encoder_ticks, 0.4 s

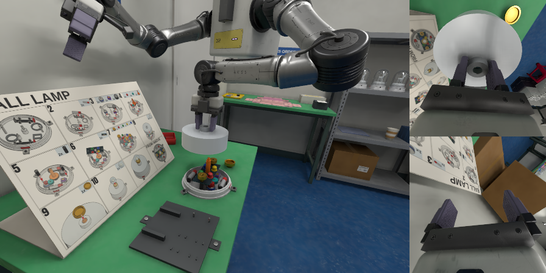R joints 67 -12 -49 55 49 -69 41, 661 185 403, 35 55 -76, -24 83 50, 94. L joints 38 59 -73 130 52 -85 109, 321 247 178, 0 0 -100, -64 77 0, 39. Torso joints 560. Base. Camera 654 778 380, -49 -79 -36, -86 51 7
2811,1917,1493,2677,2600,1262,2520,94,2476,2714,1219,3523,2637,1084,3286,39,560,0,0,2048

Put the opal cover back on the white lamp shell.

2811,1917,1493,2677,2600,1262,2520,94,2474,2806,1240,3454,2691,1176,3159,1,561,0,0,2048
